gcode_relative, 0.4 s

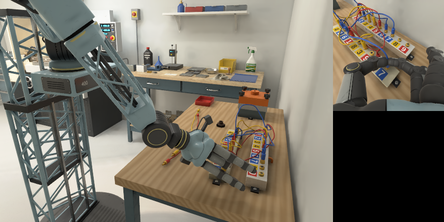R 743 -93 945, 71 50 -50, 59 -81 1, 0, tips 0 -12 156, 30 105 171, 0 6 158, -30 107 171. Base. Camera 775 -762 1350, -32 88 -35, 94 34 0

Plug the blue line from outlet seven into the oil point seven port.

G91 G1 X-8.4 Y-6.2 Z23.5 A0.0 B0.0 C0.0 S26.3
M100 (thumb) 0.0 -22.3 8.5
M100 (index) 0.0 14.1 -10.5
M100 (middle) 0.0 33.4 13.3
M100 (ring) 0.0 10.0 -8.1
